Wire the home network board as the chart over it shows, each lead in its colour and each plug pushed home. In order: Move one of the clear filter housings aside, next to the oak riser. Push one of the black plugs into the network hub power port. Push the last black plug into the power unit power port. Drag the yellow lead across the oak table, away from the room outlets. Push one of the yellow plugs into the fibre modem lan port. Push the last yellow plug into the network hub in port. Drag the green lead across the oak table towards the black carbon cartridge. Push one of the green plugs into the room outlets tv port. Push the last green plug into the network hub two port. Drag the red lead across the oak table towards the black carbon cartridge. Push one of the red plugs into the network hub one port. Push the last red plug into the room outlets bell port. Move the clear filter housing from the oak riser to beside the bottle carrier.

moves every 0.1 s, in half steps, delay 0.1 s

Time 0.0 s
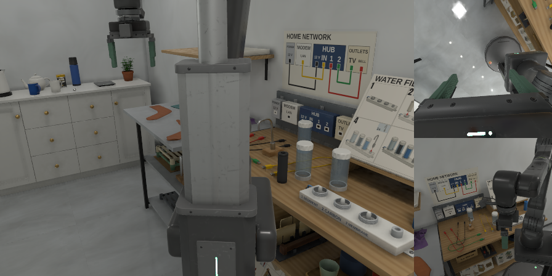C518 R442524508500600500599500488110e517454456

hold
B500503496
B501510487
R498500501 B502519475
B504529463
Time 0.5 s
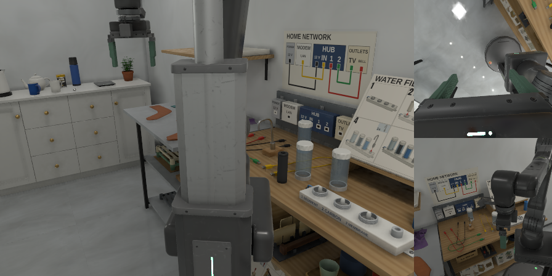C518 R441524510500600500599500486110e516454456

B505537452
B507544442
B508549435
B508553429
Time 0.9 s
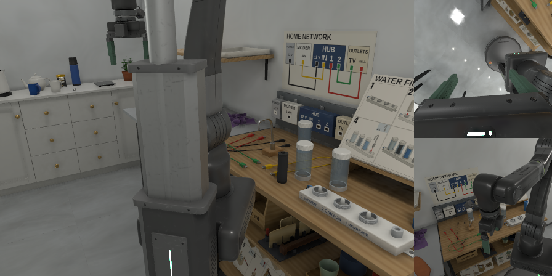C518 R435524524500600500595500470110e502454459

B509556426
B509557425
B509555427
B509552430
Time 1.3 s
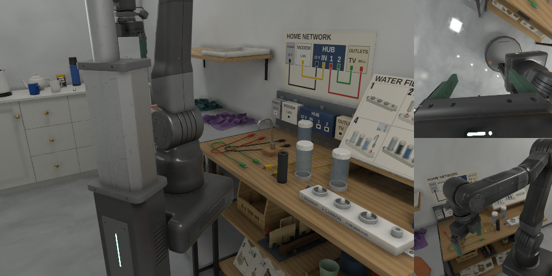C518 R431524547500600500586500449110e482454468

B508548436
B506543444
B505535453
B504527464
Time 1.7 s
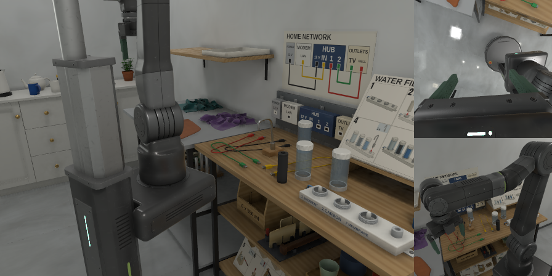C518 R432524566500600500575500434110e466454479

B502518476
B501509488
hold
hold
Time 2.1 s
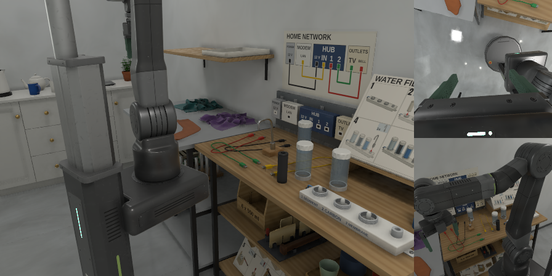C518 R433524572500600500571500429110e461454484

hold
hold
hold
hold
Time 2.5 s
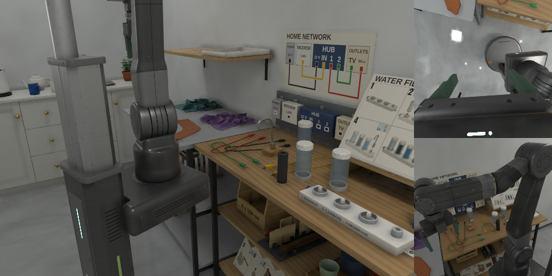C518 R433524572500600500571500430110e461454484

R511502500
R524508502
R542514504
R559520504500500500496
R577526507
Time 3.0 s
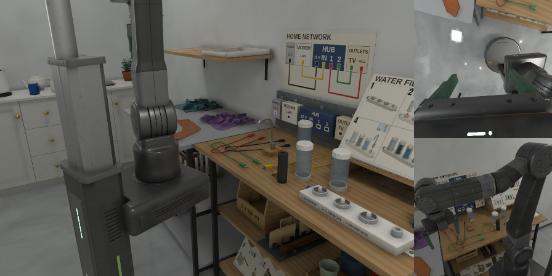C518 R438526572500600500571500430110e460454483

R591530509500500500494
R597532508
R600534510
R600534510
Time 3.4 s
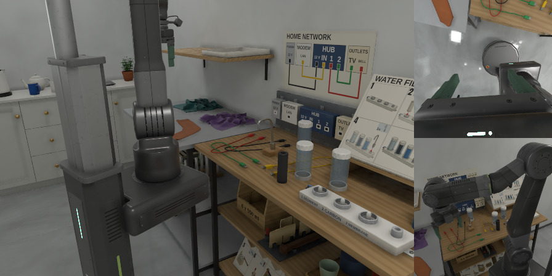C518 R457532574499600500571500430104e458454484

R600534510501500497496
R602534509
R602534509
R600534510
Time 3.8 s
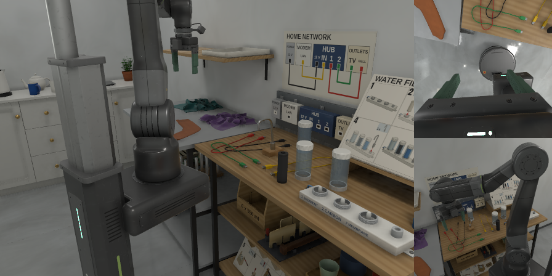C518 R479540576499600500571501430100e456453491

R600534510499500498496
R600534510
R600534510
R600534510
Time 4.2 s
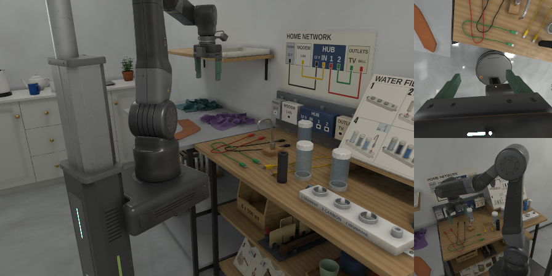C518 R501548579499600500571500430096e460454503

R598534510499500498496
R598534510
R600534510
R599534508
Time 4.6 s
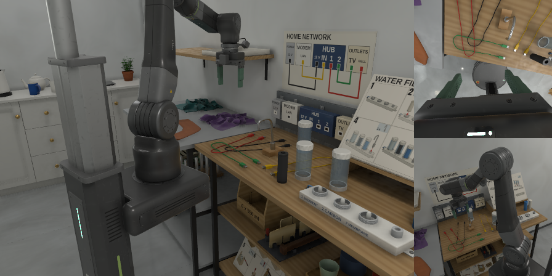C518 R522555581499600499571500430092e469457517

R597532508502500499496
R597532508
R597534508
R597534508
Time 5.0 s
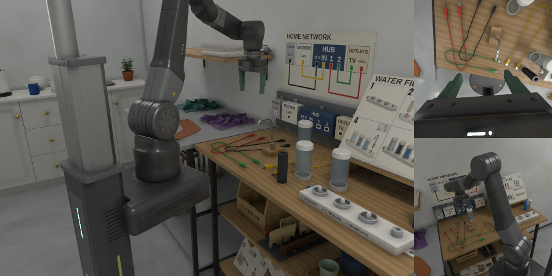C518 R544563583499600500571501430088e483463528

R597532508499500498496
R595532507
R595532507
R597532508
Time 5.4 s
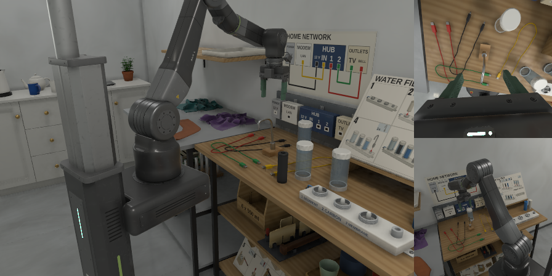C518 R566571585499600500571500430084e498472537

R595534509502500499497
R588538508
R579542507
R566542505
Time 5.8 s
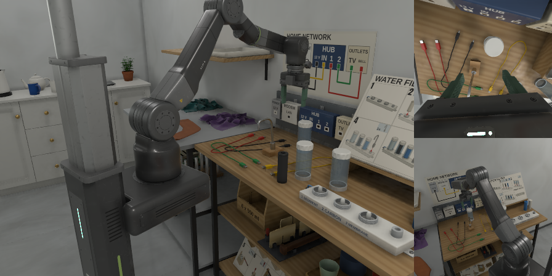C518 R587579588499600500571501430081e514485543

R548538503
R528528500
R513520501
hold
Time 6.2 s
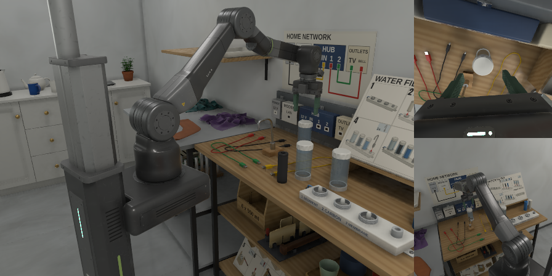C518 R599587589499600500571501430081e523496547

hold
R497498499
hold
hold
hold
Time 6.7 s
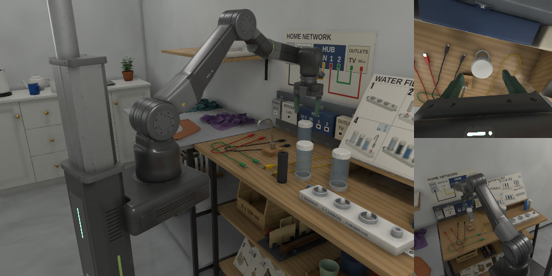C518 R600589589500600500571501430081e523497547

R496498500
R495496498
hold
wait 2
R497508499
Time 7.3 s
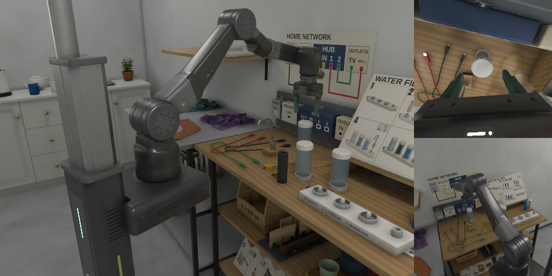C518 R599588589500600500571501430081e523496547

R496520500
R496536500
R496546500
R496548500
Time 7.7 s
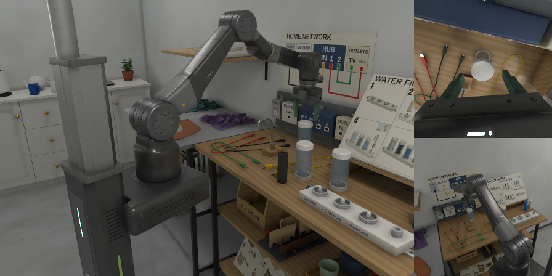C518 R599594589500600500571501430081e524498548

R497544499
R498532501
R498522501
R497508499
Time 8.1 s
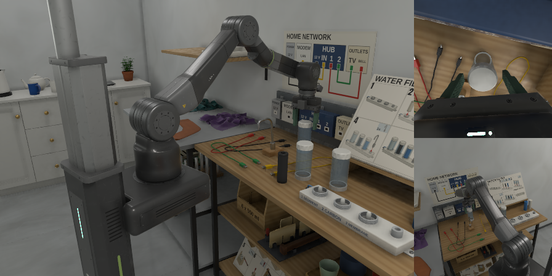C518 R599603589499600500571501430081e526502550

hold
hold
R499498498499500498496
hold
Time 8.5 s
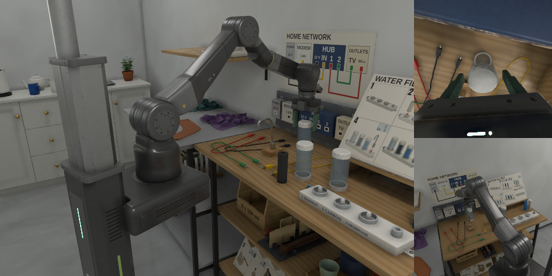C518 R599604589500600500571500430081e526502550

R498498501500500500500
hold
R497500499500500500496
hold
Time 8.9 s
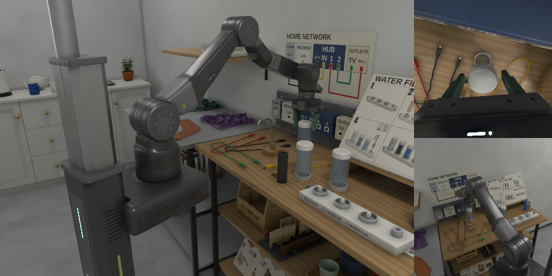C518 R599604589500600500571500430073e526502550

R497498499500500500496
hold
R498498501500500500496
hold
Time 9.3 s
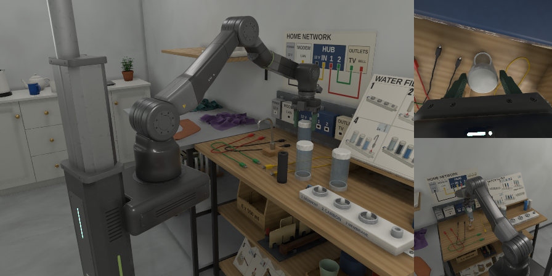C518 R599604589500600500571500430065e526502550

R497498499500500500496
hold
R499498498500500500496
hold
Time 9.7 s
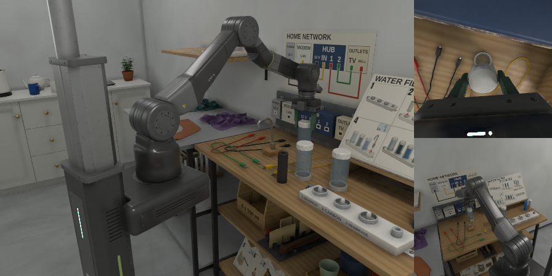C518 R599604589500600500571500430057e526502550

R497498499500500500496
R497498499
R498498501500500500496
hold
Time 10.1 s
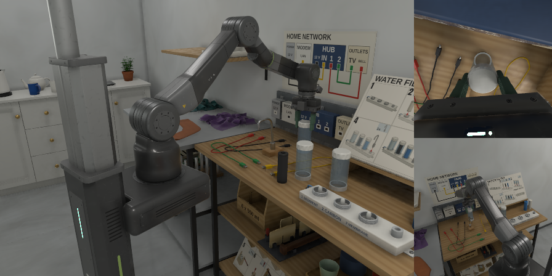C518 R599604589500600500571500430056e526502550

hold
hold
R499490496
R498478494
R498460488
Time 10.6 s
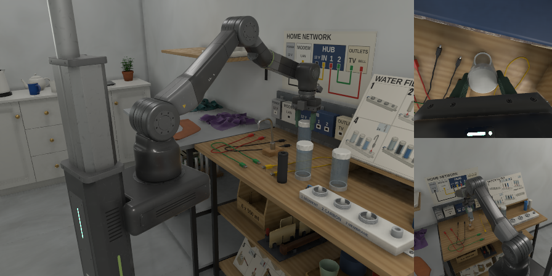C518 R599603589500600500571500430056e526502550

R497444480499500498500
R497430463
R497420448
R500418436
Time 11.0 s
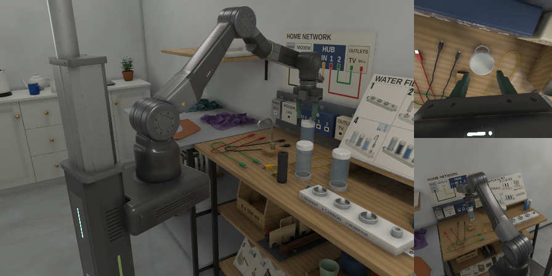C518 R598590583501600500571499430057e523495545

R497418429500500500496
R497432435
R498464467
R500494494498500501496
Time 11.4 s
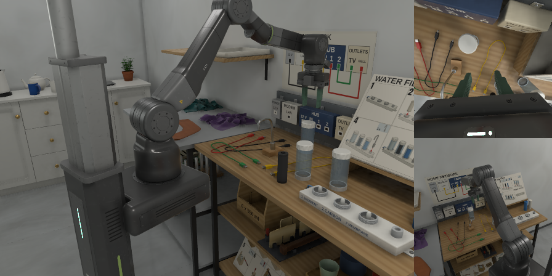C518 R598574569501600500571500430048e518484535

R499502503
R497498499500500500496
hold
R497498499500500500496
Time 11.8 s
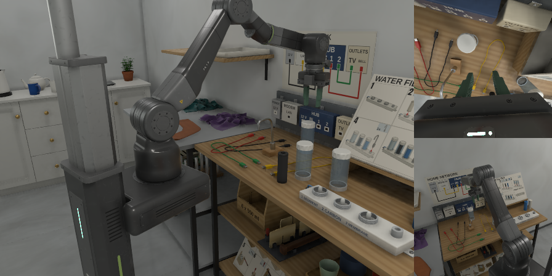C518 R599575569500600500571499430040e518484535

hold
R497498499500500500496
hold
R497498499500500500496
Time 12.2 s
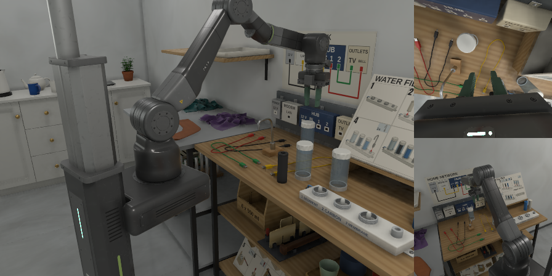C518 R599575569500600500571500430032e518484535

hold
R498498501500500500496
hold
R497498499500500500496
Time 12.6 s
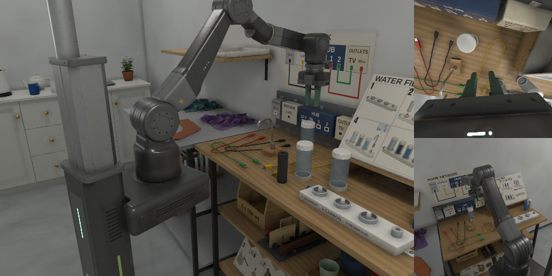C518 R599575569500600499571500430024e518484535

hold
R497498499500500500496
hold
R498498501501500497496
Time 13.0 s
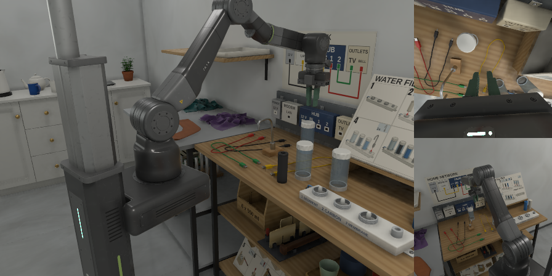C518 R599575569500600499571500430016e519484535

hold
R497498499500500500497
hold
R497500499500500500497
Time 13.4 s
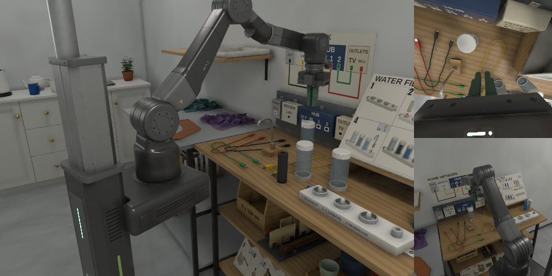C518 R599574569501600500571499430008e518483534

R497498499
R497498499500500500540
R499500503500500500540
R500504506500500500540
R501512515500500500540
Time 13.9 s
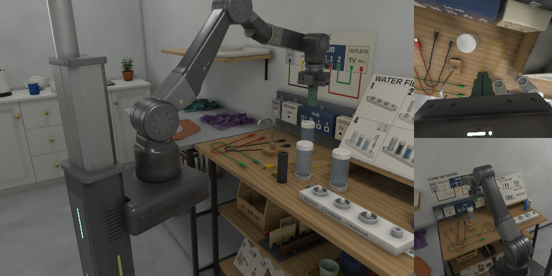C518 R599575569500600500571500430000e518484535

R500518523500500500540
R503524531500500500540
R505530537500500500540
R504534539
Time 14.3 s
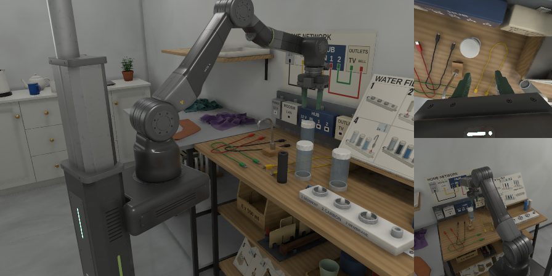C518 R599579574500600500571500430061e520487538

R505532541
R503528537
R502524529
R501516521502500499500
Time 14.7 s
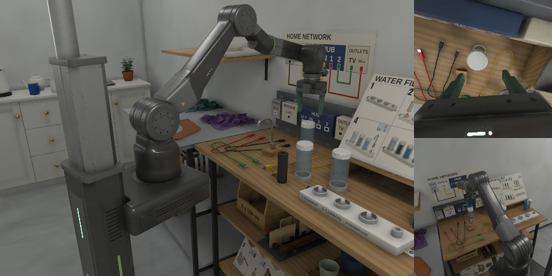C518 R601586583500600499571500430080e523494544

R500510513
R500504506
hold
hold
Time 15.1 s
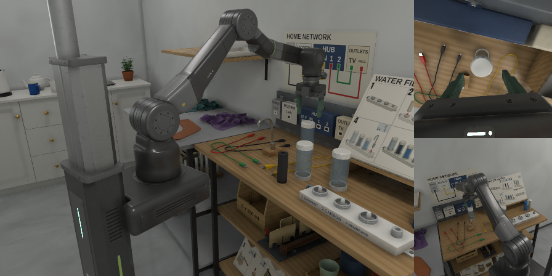C518 R602589586500600500571500430080e524497546

R498508501
R496518501
R496532501
R496542501
